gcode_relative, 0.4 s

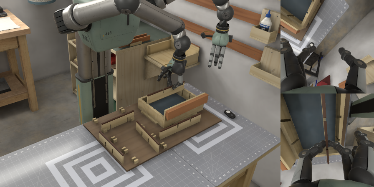R 436 128 111, -9 -4 -99, -100 0 9, 0, tips 0 -11 144, 23 78 145, 0 6 146, -23 84 143. L 515 341 230, 0 1 -100, -55 84 0, 63, tips 0 42 145, 23 -100 131, 0 -39 147, -23 -103 129. Base. Camera 1341 -826 890, -65 54 -54, 62 79 4

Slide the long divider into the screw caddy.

T1 G91 G1 X0.4 Y0.2 Z-3.5
T2 G91 G1 X0.0 Y0.0 Z0.0 A0.0 B0.0 C0.0 S63.8
